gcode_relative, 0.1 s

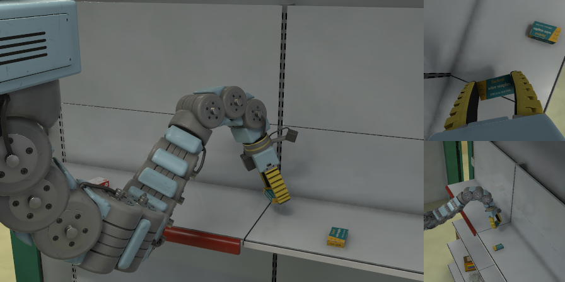R 764 -203 60, 23 -33 -92, -82 -57 0, 64. Base. Camera -397 -503 564, 88 36 -30, 38 -93 0

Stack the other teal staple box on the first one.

G91 G1 X-5.9 Y-19.6 Z0.0 A0.0 B0.0 C-3.9 S59.6
